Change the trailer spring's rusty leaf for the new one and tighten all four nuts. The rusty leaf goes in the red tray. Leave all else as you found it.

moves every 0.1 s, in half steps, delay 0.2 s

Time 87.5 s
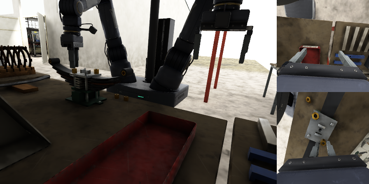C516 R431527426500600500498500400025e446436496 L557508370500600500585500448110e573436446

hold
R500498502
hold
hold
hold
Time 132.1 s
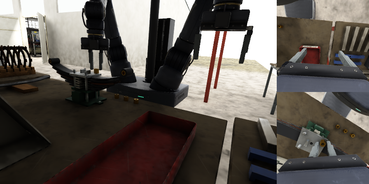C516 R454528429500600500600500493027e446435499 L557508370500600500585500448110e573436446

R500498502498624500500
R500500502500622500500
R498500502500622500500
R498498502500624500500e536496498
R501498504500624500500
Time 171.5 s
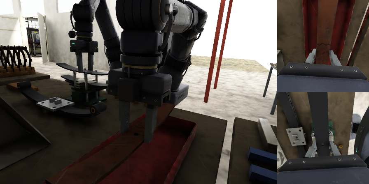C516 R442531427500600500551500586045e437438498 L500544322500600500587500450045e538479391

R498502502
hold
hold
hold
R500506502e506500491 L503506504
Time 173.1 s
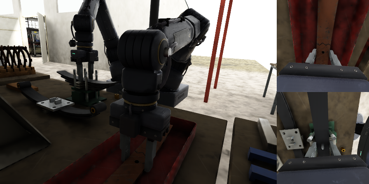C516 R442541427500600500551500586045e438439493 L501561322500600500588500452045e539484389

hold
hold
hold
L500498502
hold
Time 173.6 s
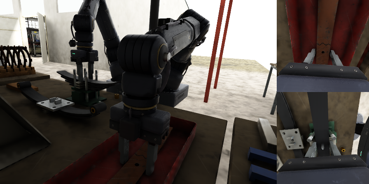C516 R442541427500600500551500586046e438439493 L501562322500600500588500452059e539485388

hold
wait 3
L502498502
hold
hold
L500498502
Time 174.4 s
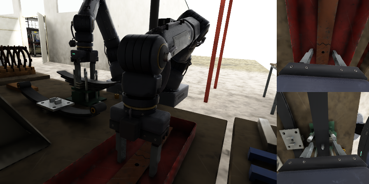C516 R442541427500600500551500586066e438439493 L501562322500600500588500452066e539485388

hold
R500494502 L501496504
R500478502 L503482506
R500458502 L508464509
R500430502 L515436516
R498414498500500500540 L523416524
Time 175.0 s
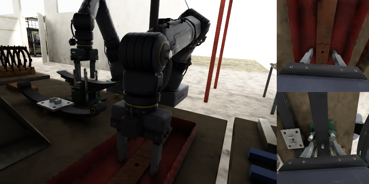C516 R442538427500600500551500586066e438439493 L502560322500600500588500452066e540484388

R489422484500500500540 L537408538
R477444463500500500540 L552412552
R460472434500500500535 L568424561500502500500
R445492408 L575438570
R437504396 L578444573
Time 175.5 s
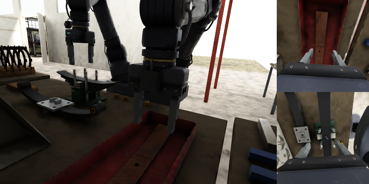C516 R439521422500600500551500586094e438437498 L511540331500600499588500452066e549468396

R434512394 L581442577502502500500
R449534418 L580442575
R466560445 L578444575
R483584471 L581442577500502500500
R492594489 L578444575
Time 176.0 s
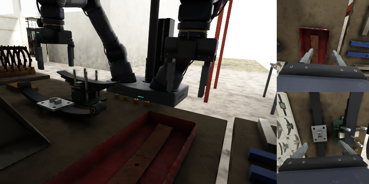C516 R425525398500600501551499586108e435449476 L531526348500600500587500451066e565450415

R498582500 L575446570
R498554502 L564454560502502498500
R500526502 L547466544
L532478533502502500500
L515488518
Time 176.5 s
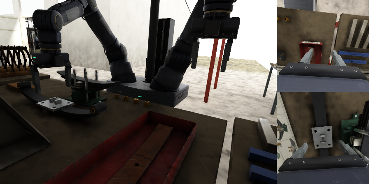C516 R423544395500600500551500586108e432456468 L550513365500600499586499449066e574439437

hold
L500498502
hold
hold
R498516502
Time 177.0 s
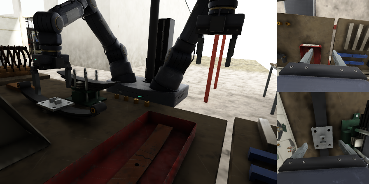C516 R423544395500600500551500586108e432456468 L553511368500600500586500449066e575438442

R500536502
R500556502
R500564502
R498558502
R498544502
R500534502
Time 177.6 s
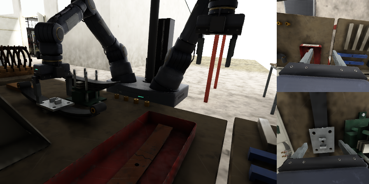C516 R423554395500600500551500586108e431460464 L553511368500600500586500449066e575438442

R500524502
R500512502
R498504502
hold
R500498502500500500471
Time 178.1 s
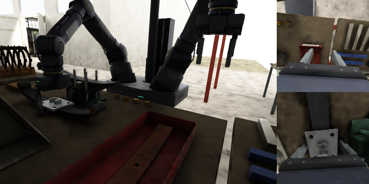C516 R423563395500600500551500586108e430463462 L553511368500600500586500449066e575438442

hold
R500498502
hold
hold
hold
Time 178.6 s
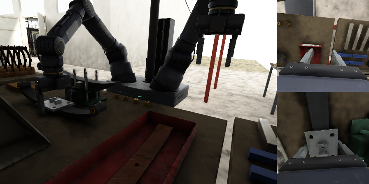C516 R423563395500600500551500586092e430463462 L553511368500600500586500449066e575438442

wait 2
R498488502
R498476502
R498458502
R500434502
R502404498
R502370498
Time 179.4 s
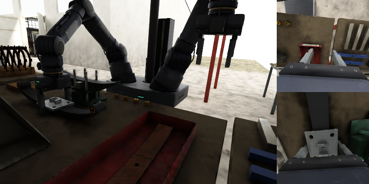C516 R423562396500600501551499586091e430463462 L552511367500600500586500449066e575438442

R500362498
R500364498
R502380502
R505384507
R514402522
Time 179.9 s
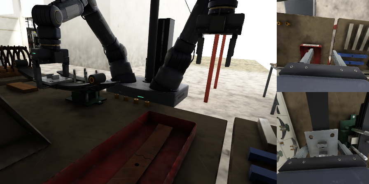C516 R423537395500600501551499586091e432454470 L553511368500600500586500449066e575438442

R523424540e515466540
R538452562e516458556
R545470581e513454571
R553480592e512456579
R551482592e512464577
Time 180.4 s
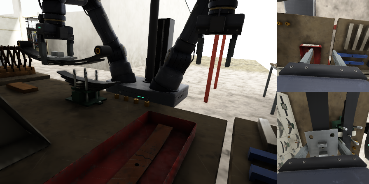C516 R427519402500600500552500586091e436446479 L553511368500600500586500449066e575438442

R547484581e510472567
R539488570
R527496548
R518502531
R509508515
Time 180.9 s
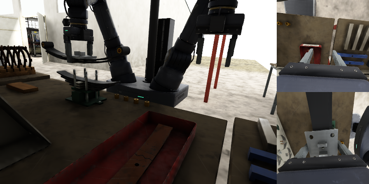C516 R440520423500600500552500586091e438437498 L553511368500600500586500449066e575438442

R503508508
R499500504
hold
R500482502
hold
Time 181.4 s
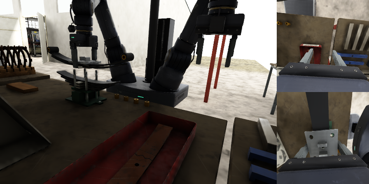C516 R442526427500600500551500586091e438437500 L552511368500600500586500449066e575438442

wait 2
R500486502
R502490502
R503494504
R503494504
R501494504
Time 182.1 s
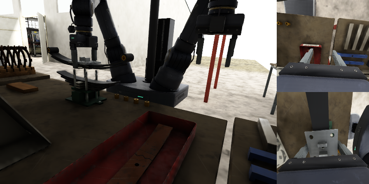C516 R442526427500600500551500586091e438437499 L553511368500600500586500449066e575438442

R500494502
R500494502
R500492502
R500492502
R500494502
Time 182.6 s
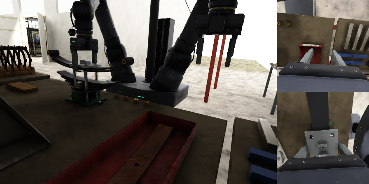C516 R443529427500600500551500586091e438437498 L552511368500600500586500449066e575438442

R500494502
R501494504
R501494504
R500494502
R500494502
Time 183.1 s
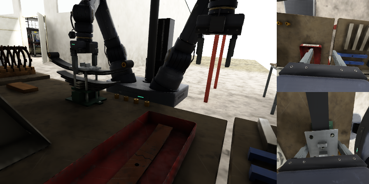C516 R443532427500600500551500586091e438438497 L552511368500600500586500449066e575438442

R500494502
R501494504
R500492502
R500494502
R500494502
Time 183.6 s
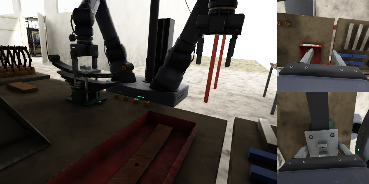C516 R443535427500600500551500586091e438438496 L553511368500600500586500449066e575438442

R501494504
R500492502
R500494502
R500494502
R500492502
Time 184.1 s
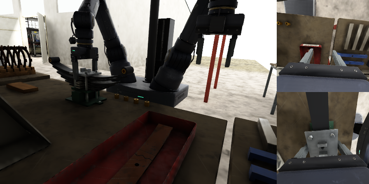C516 R443538427500600500551500586091e438439494 L553511368500600500586500449066e575438442

hold
hold
R500490502
R500506502498500500515
hold
hold
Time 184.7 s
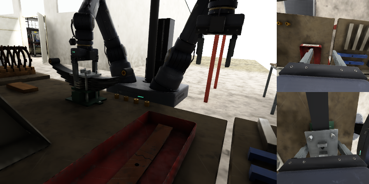C516 R443539427500600500551500586091e438439494 L553511368500600500586500449066e575438442

hold
hold
hold
hold
hold
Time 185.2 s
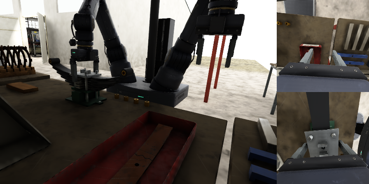C516 R443540427500600500551501586106e437439493 L553511368500600500586500449066e575438442

hold
R501482504
R501462504
R500436502
R500420502
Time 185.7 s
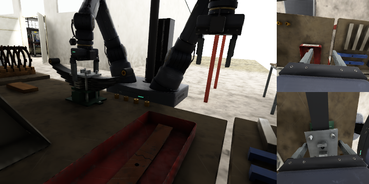C516 R443538427500600500551500586106e438439494 L553511368500600500586500449066e575438442

R508424501500504500500
R522442500502510500460
R548466495502522500460
R574486493500534500460
R603496488500546500500
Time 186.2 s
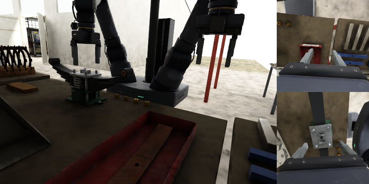C516 R446521427500600500555500583106e439437500 L553511368500600500586500449066e575438442

R622496486500554498460
R633496484500558498460
R633496484500560500500
R633498484500562500500e578504462
R630502487498562500500
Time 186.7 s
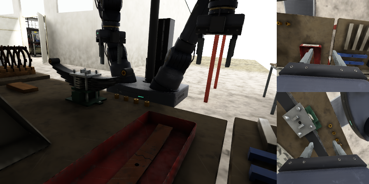C516 R474520423500600500586500552066e449436494 L553511368500600500586500449066e575438442

R614520490498562498500
R592542492500564498500
R566574492500568498500
R550598495500570500500
R534602498500566500500
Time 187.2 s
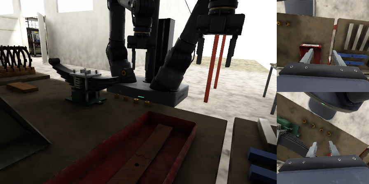C516 R503526419500600501600500498041e468438484 L553511368500600500586500449066e574438442

R524588500498556498500
R514562500498540498500
R508542501498526498500
R504520501500514500500
R503506504500504500500
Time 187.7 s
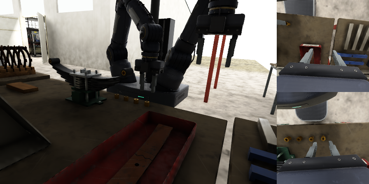C516 R511548417500600500588500452041e481444476 L553511368500600500586500449066e574438442

hold
hold
hold
R498514502500500500491
R498530502
R500538502
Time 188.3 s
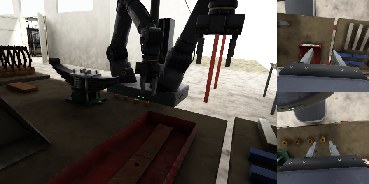C516 R511550417500600500586500449041e483446475 L553511368500600500586500449066e574438442

R500534502
R500530502
R498526502
R498516502
hold
